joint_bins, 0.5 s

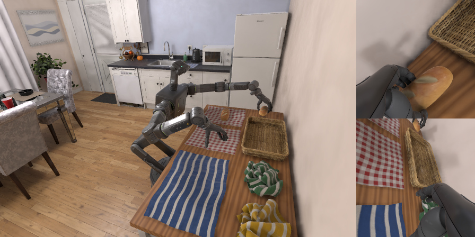R joints 106 77 -68 85 109 -85 -45, 491 -449 1023, 14 -10 -98, 58 81 0, 96, tips 15 -12 123, 21 106 124, 4 106 125, -13 107 122, -28 104 102. L joints 99 28 -72 49 71 -66 11, 742 242 924, 0 0 -100, -98 17 0, 60, tips 15 -15 124, 21 -90 126, 4 -91 126, -13 -93 122, -27 -89 109. Torso joints 184. Base. Camera 674 -1342 1674, -36 80 -48, 92 38 -6

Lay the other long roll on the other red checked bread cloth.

128 128 128 128 128 128 128 255 128 128 128 128 128 128 128 128 128 128 128 128 128 128 128 130 127 129 128 128 126 128 118 128 127 128 128 128 128 128 128 128 128 128 128 128 128 128 128 128 128 128
